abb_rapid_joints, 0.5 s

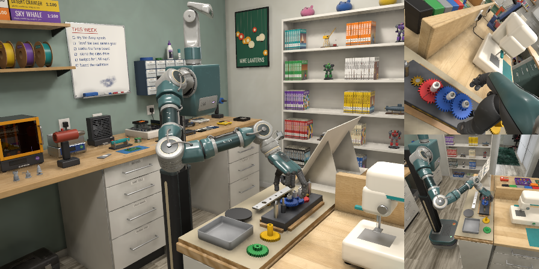R joints 34 39 -47 108 22 -79 53, 550 -139 109, -1 0 -100, 100 -9 -1, 81, tips 15 -1 124, 24 95 125, 6 95 125, -10 40 66, -22 39 60. Torso joints 838. Base. Camera 990 -1192 550, -59 78 -20, 80 60 -5
MoveAbsJ [33.7,38.9,-47.0,107.7,21.7,-79.2,53.4], vmax, fine, tool0;
g_MoveTo 80.7;
Set_thumb [14.8,-1.1,124.0];
Set_index [23.7,94.6,125.5];
Set_middle [6.4,94.7,125.2];
Set_ring [-10.2,40.1,65.9];
Set_little [-21.8,39.0,59.8];
Set_torso [837.8];
Set_base [0.0,0.0,0.0];

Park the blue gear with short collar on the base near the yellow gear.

MoveAbsJ [31.2,38.0,-48.1,104.3,19.0,-74.6,53.7], vmax, fine, tool0;
Set_thumb [14.8,-0.2,124.0];
Set_index [23.6,94.9,125.4];
Set_middle [6.3,95.1,125.1];
Set_ring [-10.3,40.0,65.6];
Set_little [-21.5,39.0,59.9];
Set_base [0.0,0.1,0.0];
